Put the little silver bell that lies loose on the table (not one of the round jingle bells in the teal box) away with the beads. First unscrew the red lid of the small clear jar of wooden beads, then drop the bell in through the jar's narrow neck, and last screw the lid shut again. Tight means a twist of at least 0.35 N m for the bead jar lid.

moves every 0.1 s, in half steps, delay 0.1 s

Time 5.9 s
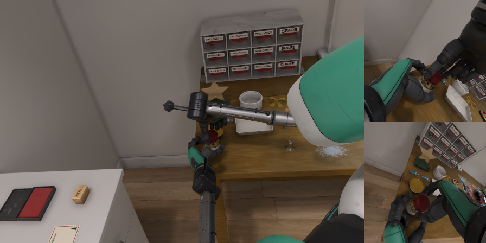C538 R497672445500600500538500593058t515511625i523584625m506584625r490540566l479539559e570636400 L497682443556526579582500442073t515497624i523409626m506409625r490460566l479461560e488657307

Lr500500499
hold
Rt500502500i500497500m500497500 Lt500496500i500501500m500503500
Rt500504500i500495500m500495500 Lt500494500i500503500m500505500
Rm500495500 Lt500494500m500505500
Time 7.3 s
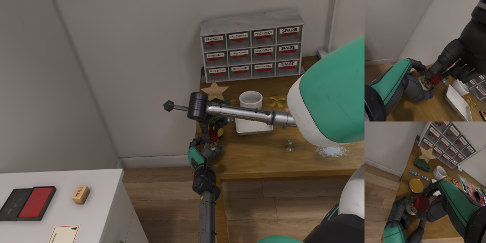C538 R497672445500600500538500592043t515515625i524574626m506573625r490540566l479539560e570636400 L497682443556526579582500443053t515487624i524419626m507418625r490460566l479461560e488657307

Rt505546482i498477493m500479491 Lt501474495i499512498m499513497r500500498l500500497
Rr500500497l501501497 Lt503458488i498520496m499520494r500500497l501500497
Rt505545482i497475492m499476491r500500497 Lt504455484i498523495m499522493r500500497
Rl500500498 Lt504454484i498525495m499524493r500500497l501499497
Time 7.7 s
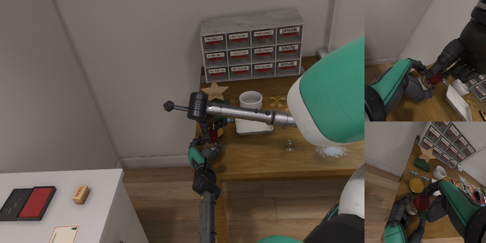C538 R497672445500600500538500592039t515519624i525573625m507572625r490540563l479539557e570636400 L497682443556526579582500443048t516484624i524421625m506421625r490460564l479461558e488657307

Rr500500497l500500498 Lt504454483i498525494r500500497
Lr500500497l500500498
Rr500501497l500501498 Lr500500497l500500498
hold
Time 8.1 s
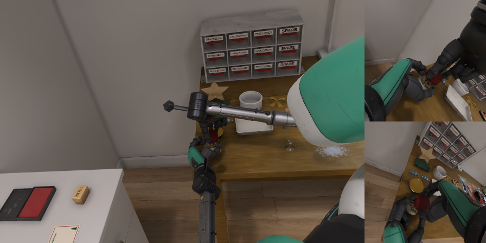C538 R497672445500600500538500593038t515519624i525572625m505572625r490540559l479540554e570636400 L497682443556526579582500442047t515484624i524422625m506422625r490460560l479460555e488657307

R501500498500498500500 Lr500499498l500499498
R500504500500494500500r500501498l500501498
R500506500500486500500
R500506500500478500500 Lr499499499l500499499
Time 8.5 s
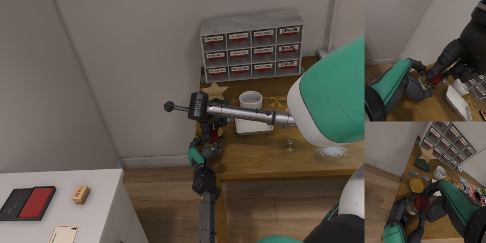C538 R497672445500600500536500593038t515519624i524572625m505572625r490541557l478541552e570637400 L497682443556526579582500442047t515484625i524422625m506422625r490459558l479459552e488657307

R501508498500470500500r499502499
R499508497500464500500
R498508499498460499500 Lr500499499
R498508499498458499500t499546481m501479491
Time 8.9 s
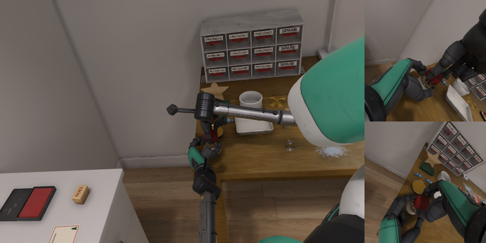C538 R498672445500600501519499598038t520518624i524573625m505570625r490543555l478541551e575638402 L496682443555526579582500443047t515484625i524422625m506422625r490459557l478458551e488658307

R498508499500458500500
R498508496500456500500t495546481i498474492m501481492
R498508496497456501500
R496508495497456501500t489546481m500483493e540494513
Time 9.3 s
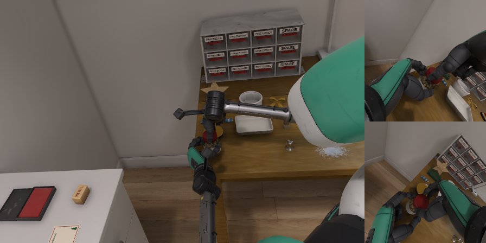C538 R498672446500600501489499599037t527519624i523573625m505568624r490543555l478541551e584639404 L496682443554526580583500444047t517484625i524422625m506422624r490458556l478458551e488658307

R496508495499454502500
R496508495500454500500t487545481
R497508493498462499500 Lt501453482m500521494r500499499
Rt486545481
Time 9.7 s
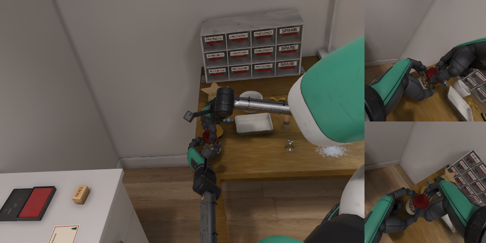C538 R497672446500600501466499594036t526519624i522573625m504568624r490543555l478541551e589637406 L496682443554526580583500444047t517484625i524423625m505423624r490458556l478458551e489658307

R499508494497490501500t489545481m501481492
Rt500544482i497475492m501477490 L501500503
Rt508542484m500474490
R503506499498494499500t513541485
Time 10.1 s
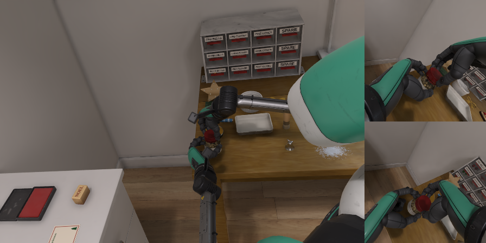C538 R497672445499600501457499590036t502521622i525571625m506574625r490543555l478541551e591637407 L497682443555526579582500443047t515484625i524423625m506422624r490457556l478458551e488658307

R503506499498474499500t514542485
R503504499499448497500t515542484
R501504498499418497500
R502502497498400499500t512544483m501476490
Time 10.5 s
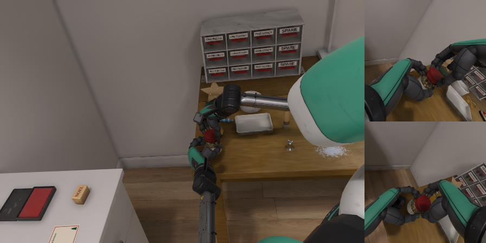C538 R497672445500600501443499582037t507520623i524571625m505572625r490543555l478541551e594636407 L497682443556526579582500443047t515484625i524423625m506422624r490457556l478458551e488657307

R502502497498392499500
R499504497498390499500
R499504497498390499500t511545482
R499504497497388501500
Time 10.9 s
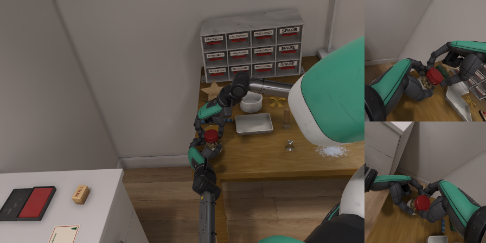C538 R497672445501600501403501525038t509519624i524572625m507572625r490543555l478541551e598632410 L497682443556526579582500443047t514484625i524423625m506422624r490457556l478458551e488657307

R501504498499386502500
R499504497500388500500
R499504497500404500500
R499504497498424499500
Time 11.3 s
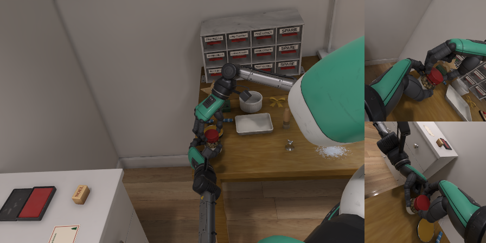C538 R497672445500600501413500451038t513518624i524572625m507572625r490543555l478541551e583626411 L497682443556526579582500443047t514484625i524423625m506422624r490457556l478458551e488657307

R501504498498456499500t508546481i497475492
hold
R504504498501496498500
hold
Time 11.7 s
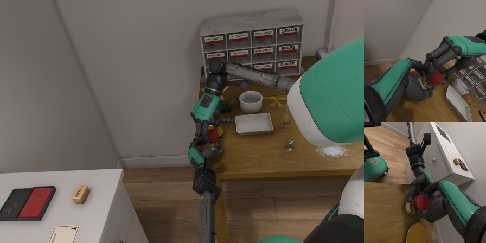C538 R497672445499600500435500424038t515518624i524572625m507571625r490543555l478541551e569619409 L497682443556526579582500442047t514484625i524423625m506422624r490457556l478458551e488657307

R501504498 Lt505453481i497522495m500521494
R501504498498500499500t503528493i498486497m499487496
R501504498498504499500t500503500i500499500m500499500
R501504498498508499500t500499500i500501500m500501500
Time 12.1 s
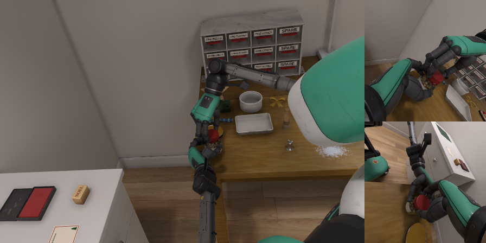C538 R497672445500600501435500424039t516518624i524572625m507571625r490543555l478541551e569619409 L497682443556526579582500442047t514484624i524423625m506422624r490457556l478458551e488657307

R501504498498512499500t500499500i500502500m501501500
R501504498500518500500t500499500i500502500m500502500
R501504498500532500500t501499500i500503500m500502500
R501500498499548502500t501495499i500507500m500508500r500499502l500499502
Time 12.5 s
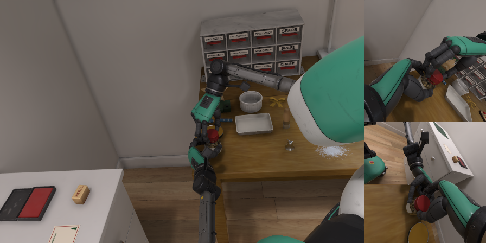C538 R497672445500600500429500429045t515514625i524574626m507574625r490543555l478541551e572621409 L497682443556526579582500442047t515484624i524422625m506422625r490457556l478458551e488657307

R502498501499570502500t500492500i500512500m500512500r500498506l501498505e584536511
R502496501499586502500t500494500i499509500r500499504l500499504
R500498500499594502500i499504500m499504500r500497504 Lt505454482i497524494m500522494
R498498499499598502500t499500500r500498504l500500502
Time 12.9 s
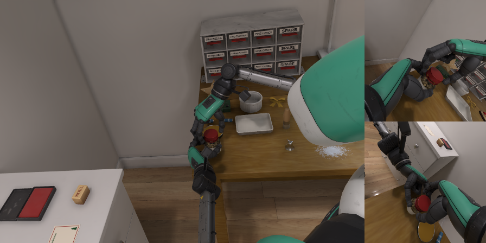C538 R497672445500600500406501467062t515508624i524585626m507585625r490541560l478540555e588628411 L497682443556526579582500443047t515484624i524422625m506422625r490457556l478458551e488657307

R498496499497600501500t500501500
R499496497497602501500t500501500
R500498500500602500500r500500502l501500502
R500500500500602500500
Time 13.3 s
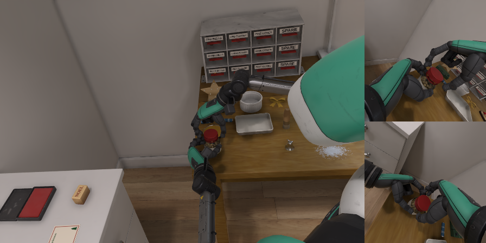C538 R497672445500600499406501534063t515508624i524585626m506585625r490539564l478540557e599632410 L497682443556526579582500443047t515484624i524422625m507422625r490457556l478458551e488657307

R499500502500602500500r500501502
R499500502500602500500l500500501e444516486
R499500502499602497500
R502500501499594497500l500499501
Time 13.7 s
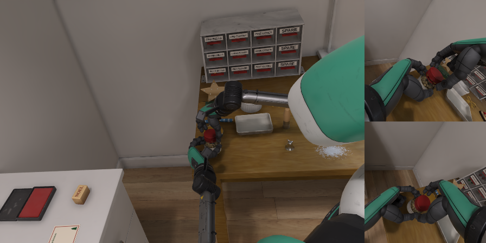C538 R497672445499600500458500591063t515508624i524585626m506585625r490540566l478540559e590636407 L497682443555526579582500443047t515484624i524422625m507422625r490457556l478458551e488657307

R500500500499578497500
R503500499499554497500
R501500498499528497500
hold
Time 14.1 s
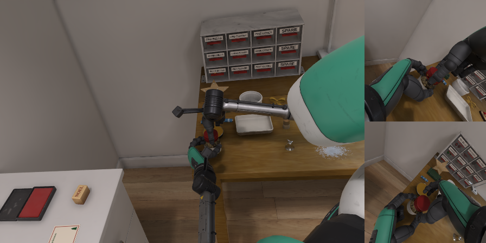C538 R497671445499600500501500600063t515508624i524585626m506585625r490540566l478539560e580637405 L497682443555526579582500443047t515484624i524422625m507422625r490457556l478458551e488657307

hold
R500500500
R500500500500500500500t500502500i500498500m500498500
R501500503500504500500t500505500i500496500m500495500
R501500503500506500500t500505500i500496500m500495500
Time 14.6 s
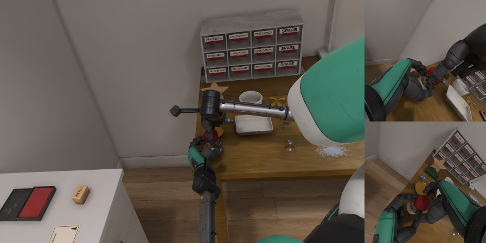C538 R497671445500600500506500600060t515509624i523584626m506584625r490540566l478539560e579637404 L497682443555526579582500443047t515484624i524422625m507422625r490457556l478458551e488657307

R501500503500508500500t500505500i500495500m500495500
R501500503500506500500t500504500i500495500m500495500
R501500503500504500500t500504500i500495500m500495500
Rt500504500i500495500m500495500
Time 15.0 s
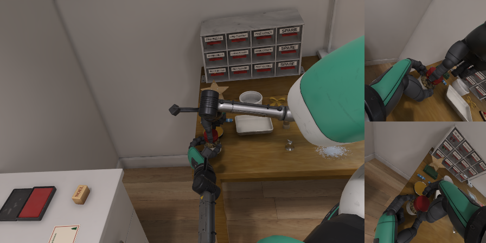C538 R497672446500600500510500599048t515514624i523578626m506577625r490540566l478539560e578636404 L497682443556526579582500443047t515484624i524422625m507422625r490457556l478458551e488657307

Rt500499500i500495500m500495500
R500498500500498500500i500494500m500495500
R500500500500484500500i500494500m500495500
R500500500500466500500i500499500m500498500e533496515
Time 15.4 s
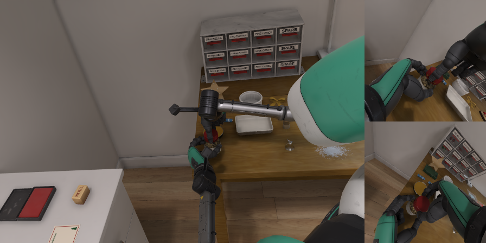C538 R497671446500600500510500600044t515513624i524572626m506572626r490540566l478539560e578636404 L497682443555526579582500443047t515484624i524422625m507422625r490457556l478458551e488657307

R501500498500444500500t501518498i499493498m500494498r500500499l501500499
R499500497500424500500t502535491i498484495m500487494r500500497l501500497
R499500497500408500500t504547483i498476492m499480491
R499498497500398500500t503545483m499479491r500500497l501500497
